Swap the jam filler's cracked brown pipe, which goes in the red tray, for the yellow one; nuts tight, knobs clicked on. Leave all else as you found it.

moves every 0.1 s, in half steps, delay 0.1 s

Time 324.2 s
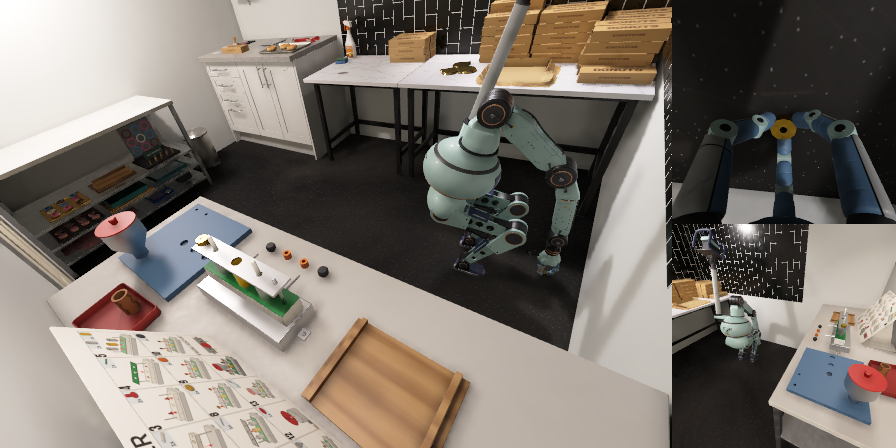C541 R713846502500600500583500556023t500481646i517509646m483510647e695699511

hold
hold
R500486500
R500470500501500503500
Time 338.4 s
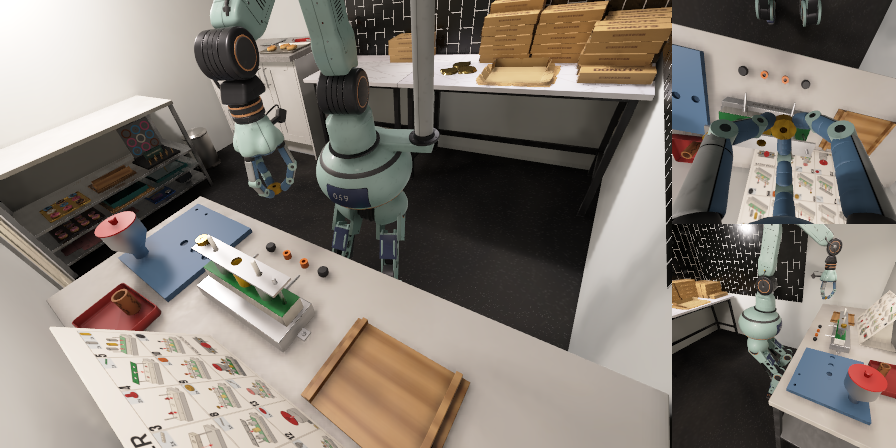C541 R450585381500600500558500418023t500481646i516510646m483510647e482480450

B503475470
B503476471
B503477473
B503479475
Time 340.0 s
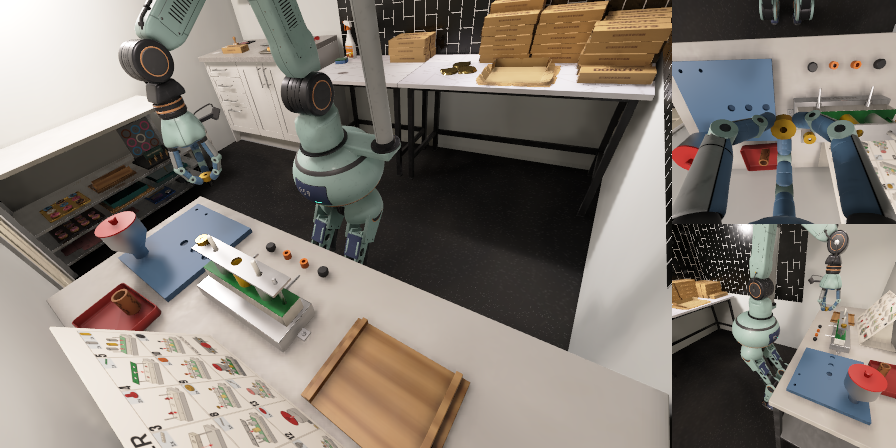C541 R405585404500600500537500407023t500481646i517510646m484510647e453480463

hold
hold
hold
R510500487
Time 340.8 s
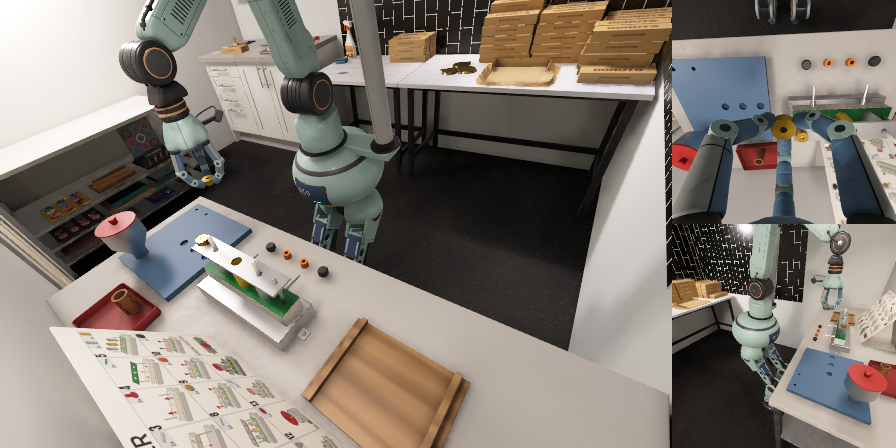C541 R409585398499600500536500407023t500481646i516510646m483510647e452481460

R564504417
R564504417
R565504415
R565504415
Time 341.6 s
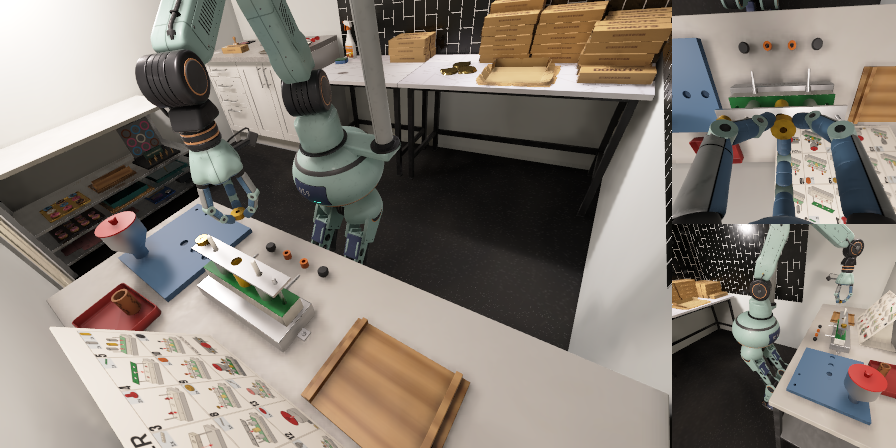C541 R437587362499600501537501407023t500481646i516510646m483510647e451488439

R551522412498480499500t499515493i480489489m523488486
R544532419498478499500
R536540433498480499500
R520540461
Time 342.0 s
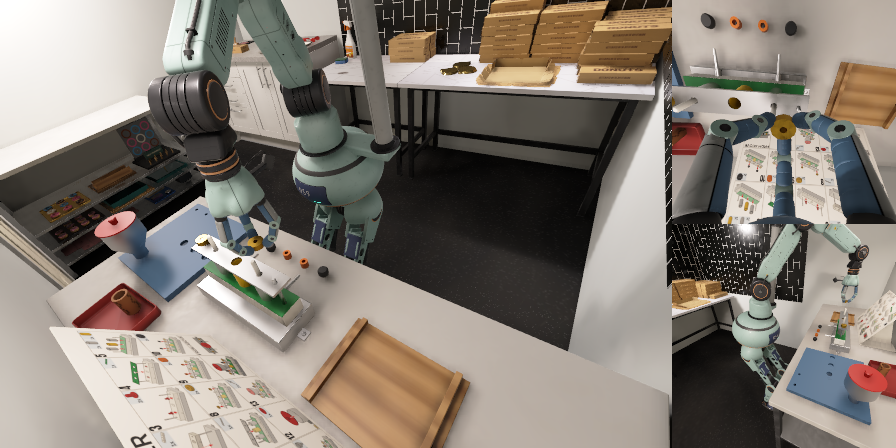C541 R448592344499600501549501413023t500481646i517510646m484510647e454497423

R506534485
R501518498
hold
hold
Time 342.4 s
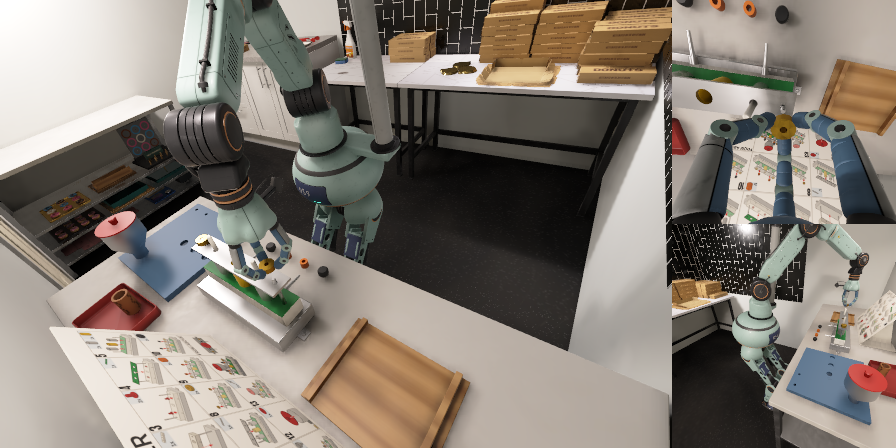C541 R451599338500600500553500415023t500481646i517510646m484510647e455502417

R499500502
hold
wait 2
R500502500
R500506500
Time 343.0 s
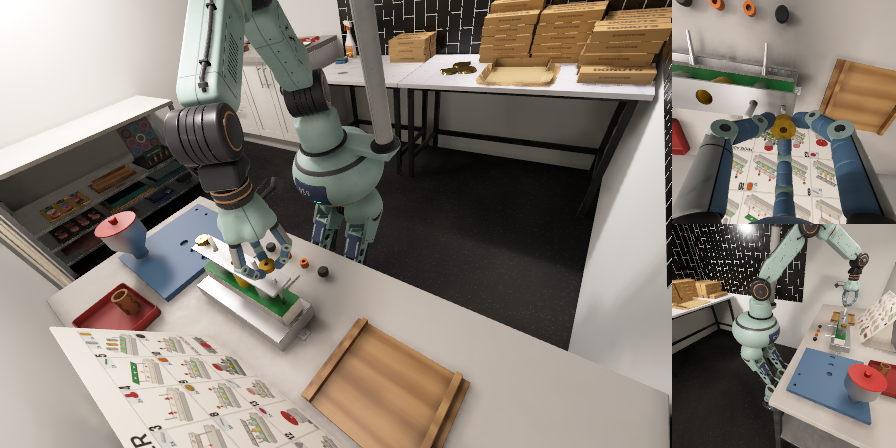C541 R451599338500600500553500415023t500481646i517510646m484510647e454501418

R500510500
R499512502
R499512502
R500510500
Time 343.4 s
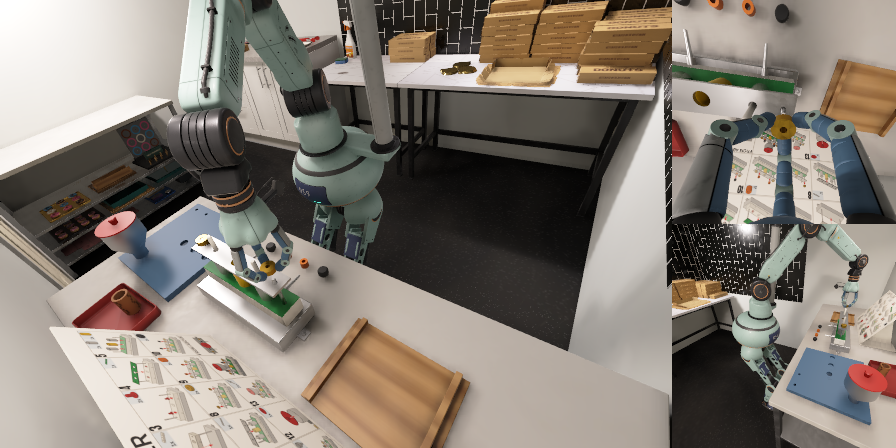C541 R451601338500600500553500415023t500481646i517510646m484510647e454502417

R500510500
R500510500
R500512500
R500512500
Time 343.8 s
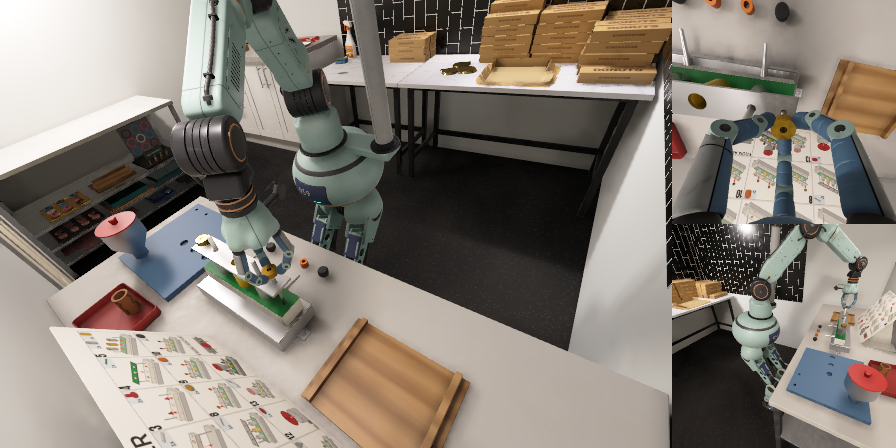C541 R451603338500600500553500415023t500481646i517510646m484510647e454503416

R500510500
R500510500
R500512500
R500512500
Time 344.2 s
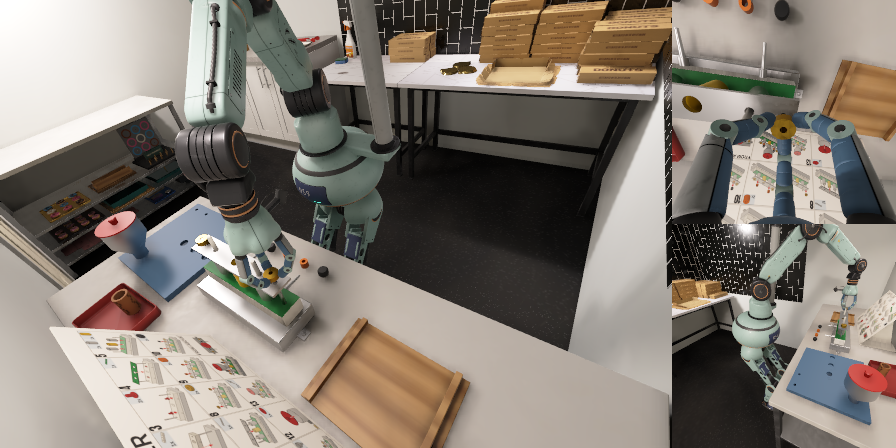C541 R451606338500600500553500415023t500481646i517510646m484510647e454503415

R500510500
R500510500
R500508500
R501506503t499515493i479491489m522487486
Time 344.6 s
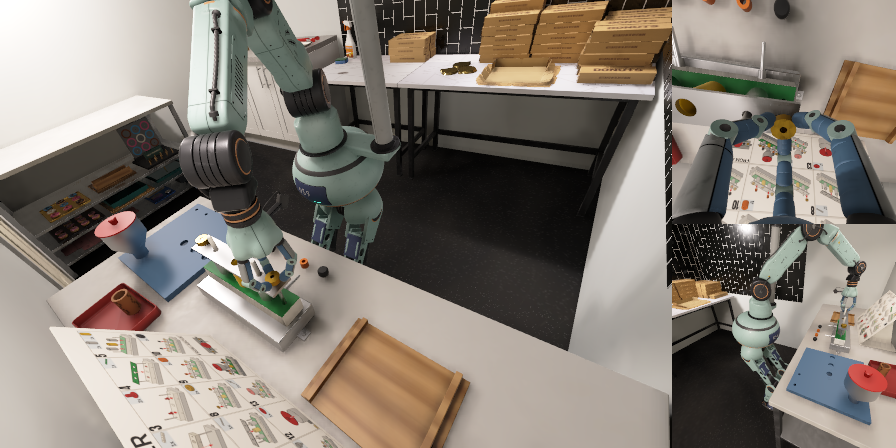C541 R451608338500600500553500415023t500481646i517510646m484510647e454504414

hold
R500500500
hold
hold
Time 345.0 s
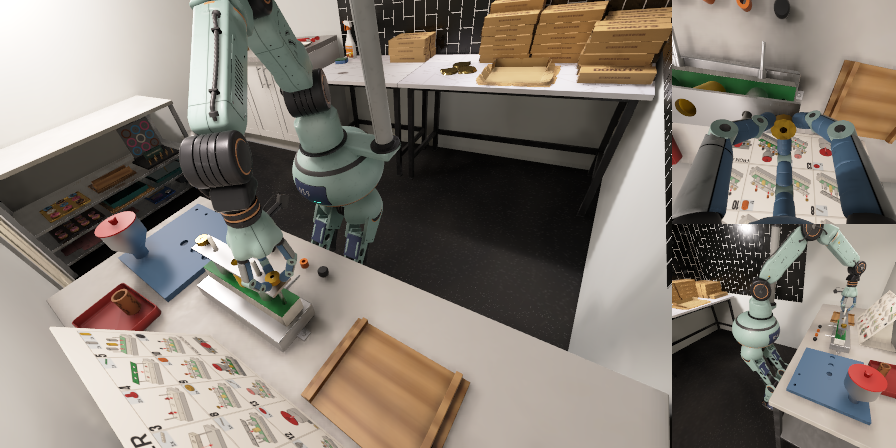C541 R451608338500600500553500415023t500481646i516510646m484510647e454504414

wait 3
R500500500500536500500
R500500500500572500500t499513494i481491490m520488488
R500502500500588500500t499513494
R499502502500588500500t499512494i482491490m519488488
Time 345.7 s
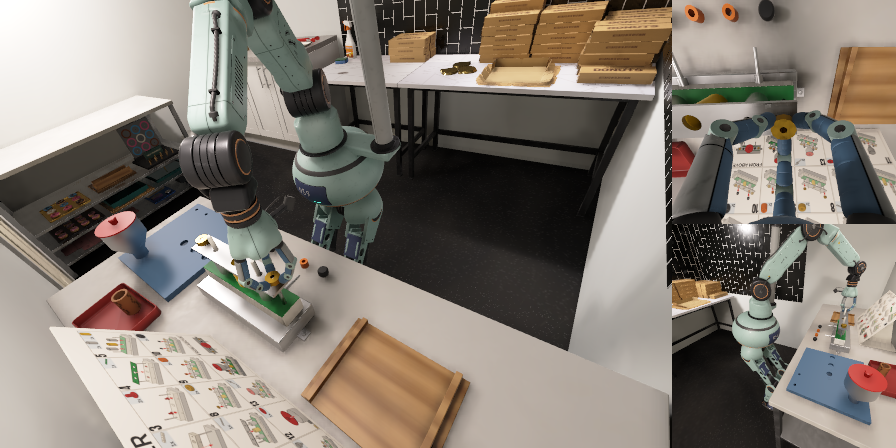C541 R451608338500600500529500404023t500481646i516510646m484510647e454504414

R499500502500588500500i482492491m519488489
R499500502500588500500t499512495
R499502502500588500500
R499502502500580500500
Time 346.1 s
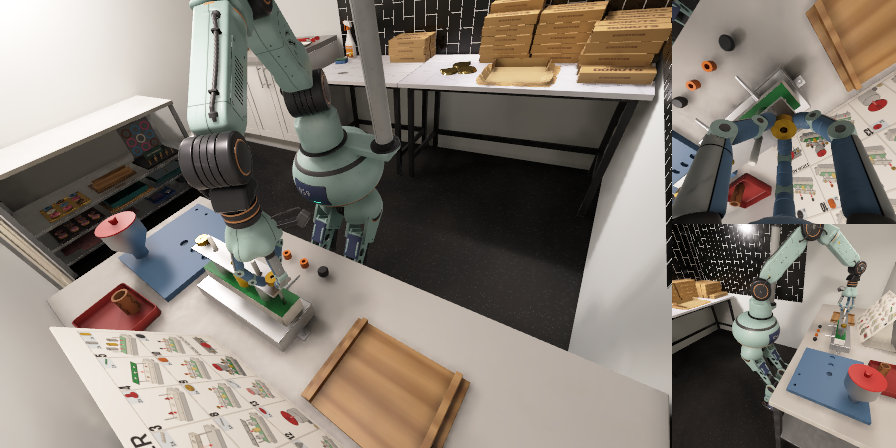C541 R451608338500600500464500407023t500481646i517510646m484510647e454504414

R501500503500552500500
R501502503t499509496i487494494m514491492
Rt500503499i495498498m505497498
Rt500499500i501500500m499500500
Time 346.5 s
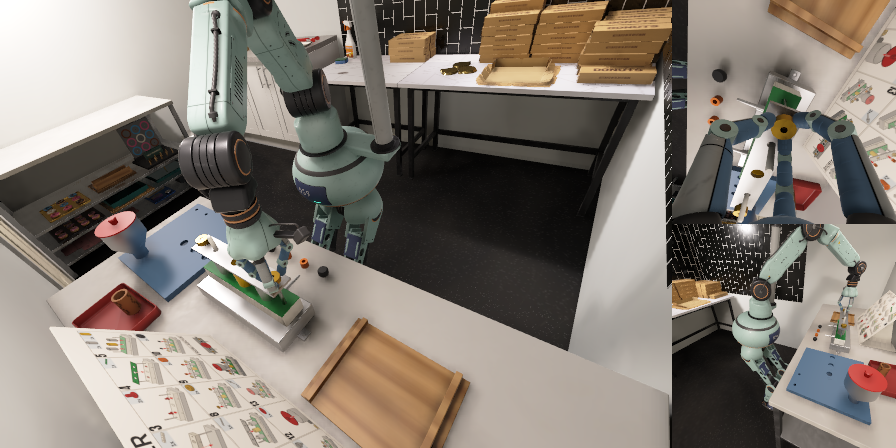C541 R451608338500600500431500428023t500481646i517510647m484511647e454504414

Rt500496500i502501500m497501500
Rt500495500i503502500m496502500
hold
R500500500500500500500m498501500
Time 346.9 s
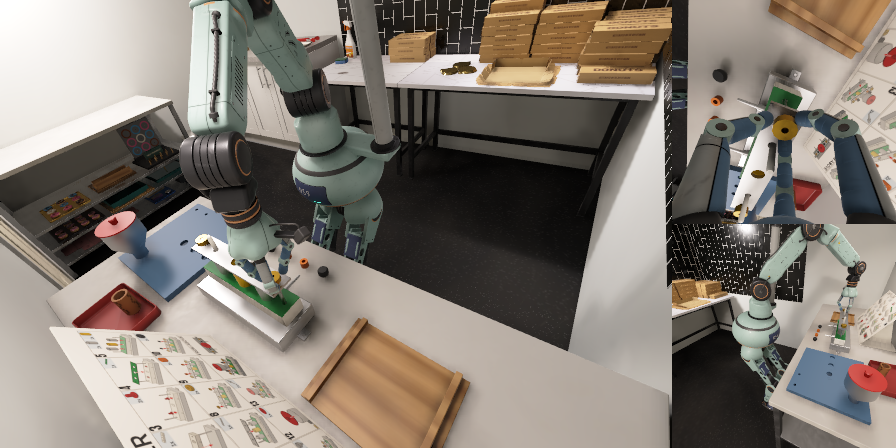C541 R451608339500600500431500428031t500477646i520512647m480513647e454504414

Rm498500500
R500496500i501500500
R500482500
R500468500500492500500t500506500i494496500m506496500
R500474500500456500500t500504500i498498499m502498499
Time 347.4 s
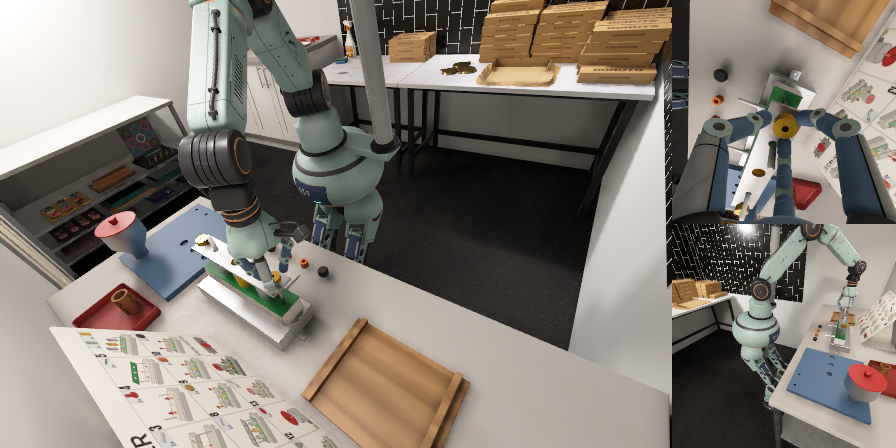C541 R451607339500600500431500428034t500475646i522513647m478513647e454504415

R502488501500416500500t500505498i492495497m508495497
R502496501501398498500t500505500i495497500m505497500
R500500500501396498500i497498501m503498501
R500500500500396500500i498499501m502499501
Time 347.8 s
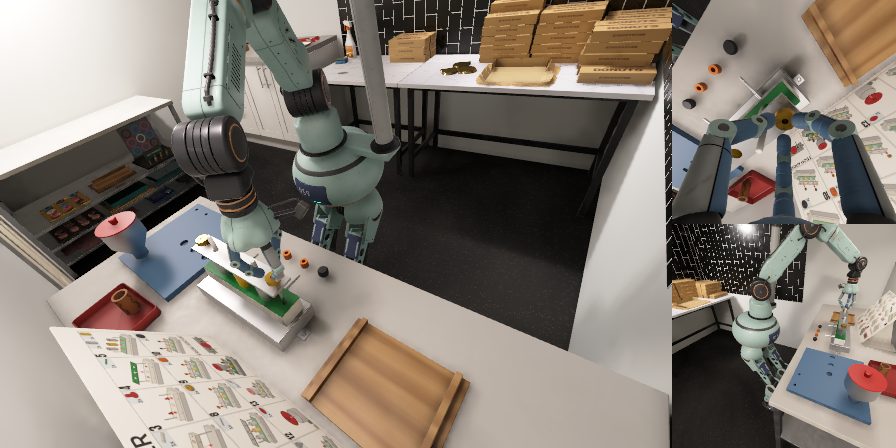C541 R451603339500600500477500403020t500481646i515509645m485509645e454502416

R500500500500392500500t500504500i497498500m504498500
R500500500500392500500t500504498i493496497m507496497
R500500500500394500500t500502500i498499500m503499500
R500500500500394500500t500504498i495497497m505497497
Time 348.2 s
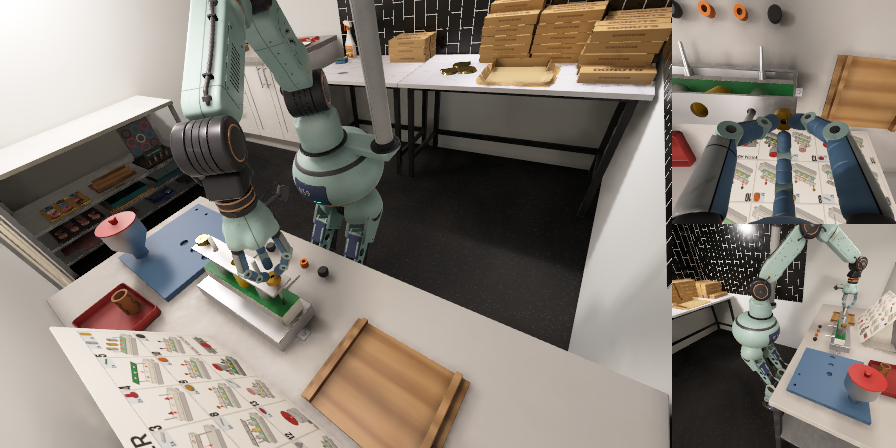C541 R451603339500600500554500416011t500486646i512507646m488507646e454502416

R500500500500394500500t500500501i501501501m499501501
R500500500500394500500t500503499i495498498m504497498
R500500500500394500500t500497501i503502501m497501501
R500500500500396500500t500499501i502501501m498501501
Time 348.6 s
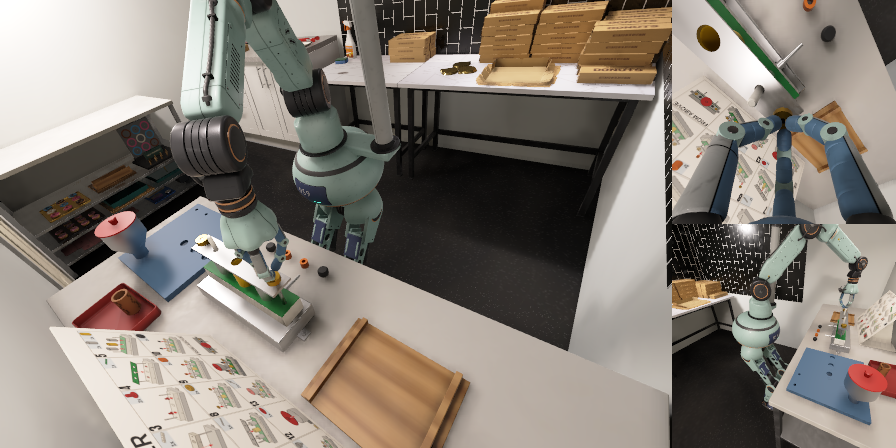C541 R451603339500600500598500480006t500488646i509505645m491505645e454502416

R500502500500396500500m497502502
R500502500500392500500
R500500500500402500500
R500500500500440500500
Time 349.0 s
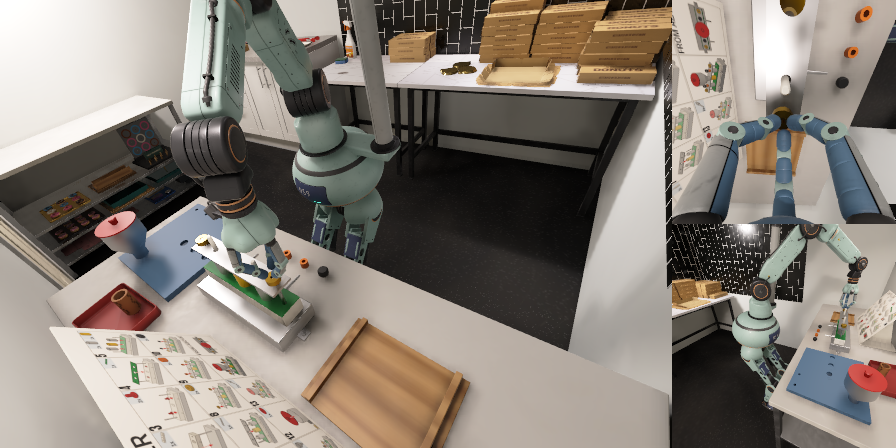C541 R451603339500600500583500556009t500487647i511506646m489506646e454503416

R500500500500478500500
hold
hold
R500512500
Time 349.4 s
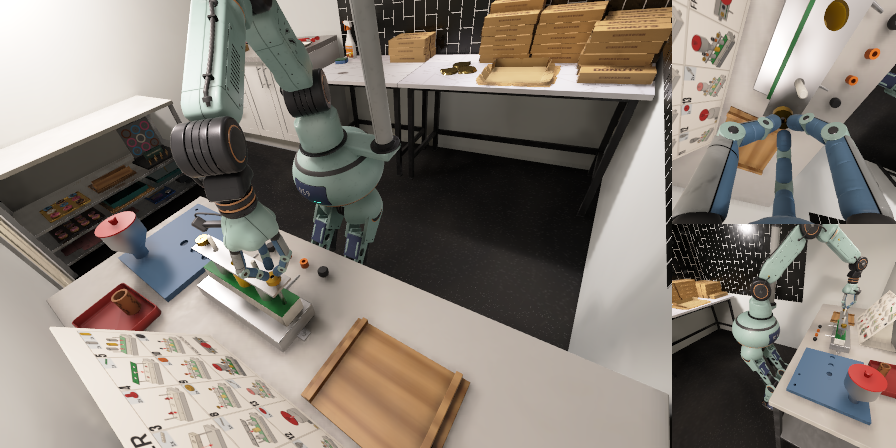C541 R451603339500600500564500577010t500487647i511506646m489507647e454503416

R502522501500508500500
R500518500500550500500
R500514500500596500500
R500514500500618500500
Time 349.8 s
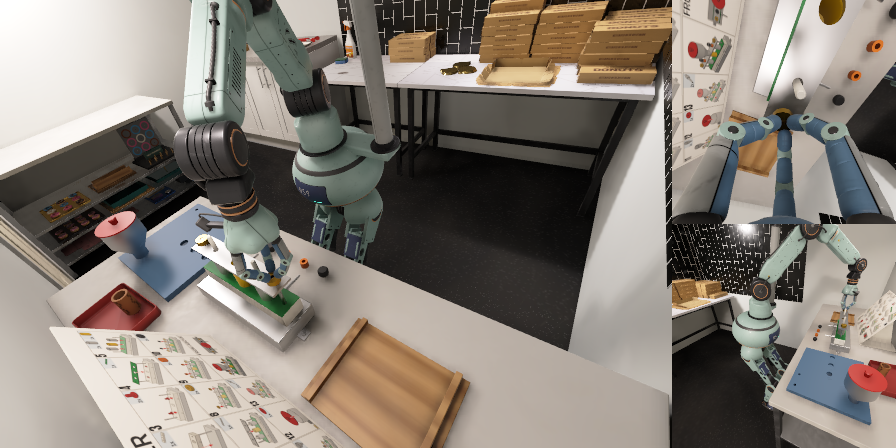C541 R451605339500600500575500566009t500488646i511506646m489507646e454503416

R500512500502620501500t500499501i500500501
R499512502503620499500m499499501
R499514502501622498500
R499514502501622498500t500498501i501500501
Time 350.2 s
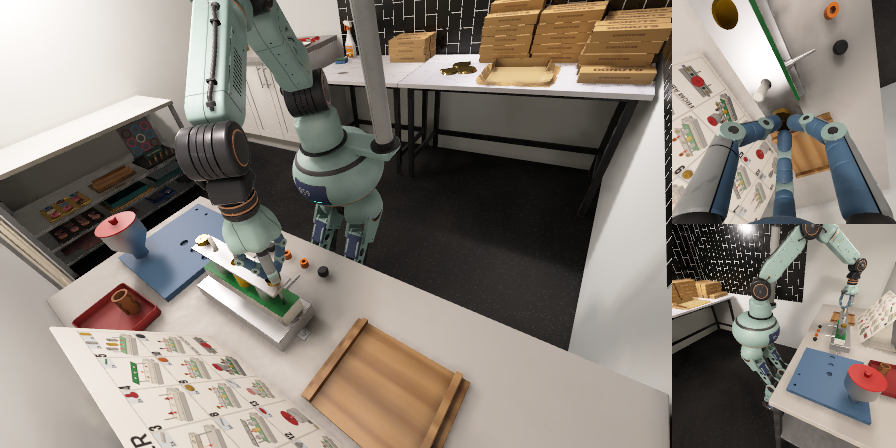C541 R451605338500600499599500484009t500488646i511506646m489507646e454503415

R499514502503624499500
R499514502503620499500m499498501
R500514504502618501500
R500514504502620501500
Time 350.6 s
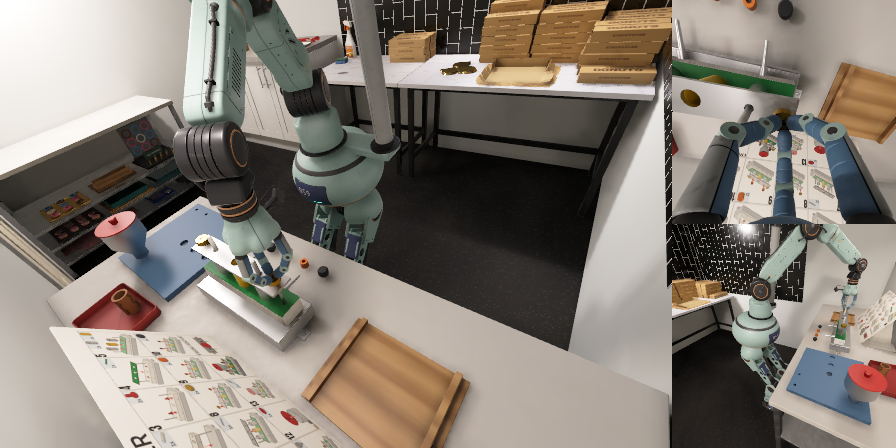C541 R451605338500600499548499412009t500488646i510506646m489507646e454503415

R500514504503622499500t500497501i502500501
R500514504501620498500
R500514504501622498500
R501514505501620498500m498497500
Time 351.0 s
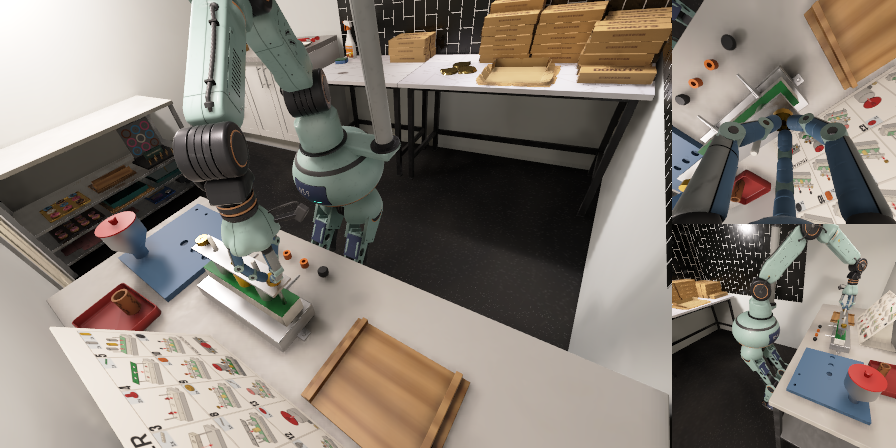C541 R450605338500600499462499408009t500488646i511506646m489508647e454503415

R502514504503620499500
R502514504503624499500m497496501
R502514504501622498500t500497502
R502514504500620500500
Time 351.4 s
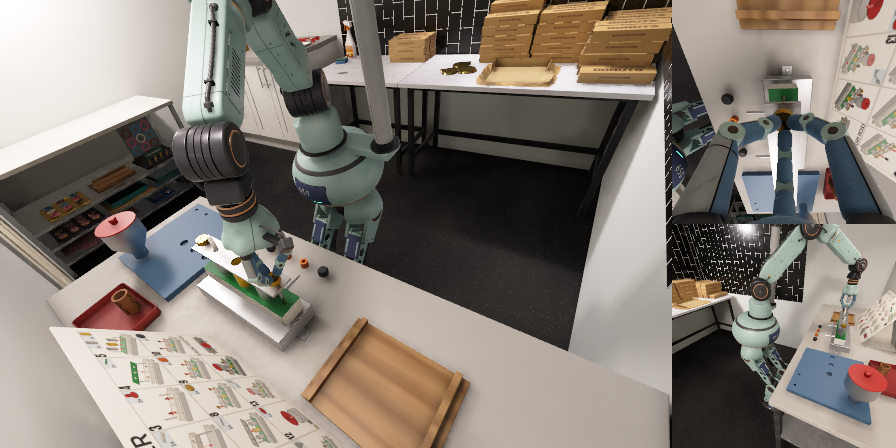C541 R450605338500600499404500473009t500488646i511506646m490507646e454503415

R503514502503622499500
R503514502503622499500
R503512502500614500500m496496501
R503502502500570500500
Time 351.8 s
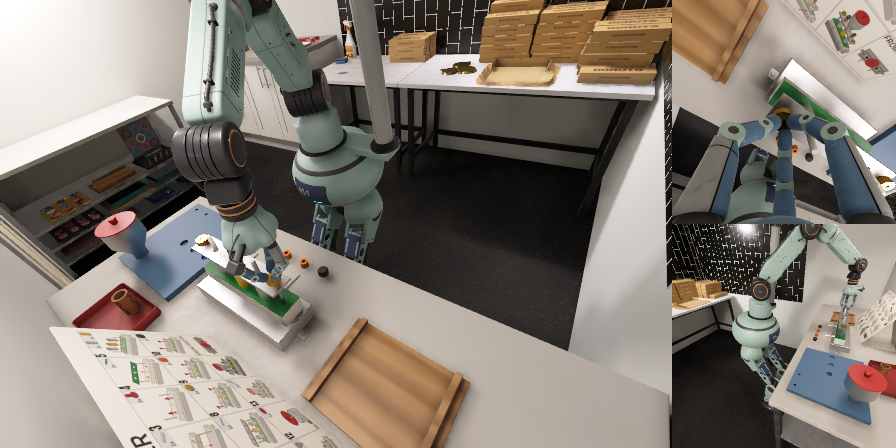C541 R450605339500600500419500559009t500487647i511506646m490507647e454503416

R503490499503520499500i501501501m495496501
R503488499502456501500
R501494498500406500500t500501500i499500500m501502500
R500500500500386500500t500502498m503503499
